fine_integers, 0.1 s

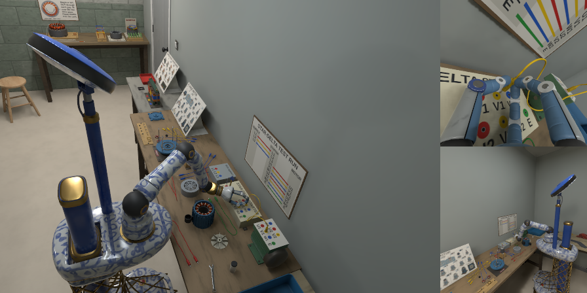R 675 54 108, 82 -56 -11, -53 -82 21, 5, tips 0 -14 145, 6 6 143, -5 6 143. Base. Camera -32 -887 1302, 37 72 -59, 92 -38 11
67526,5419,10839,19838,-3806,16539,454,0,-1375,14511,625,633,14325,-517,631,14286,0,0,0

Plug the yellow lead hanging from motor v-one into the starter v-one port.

67341,5732,10061,19372,-3527,16715,675,0,625,13311,-1375,-767,12725,1283,-769,12686,3,6,-1
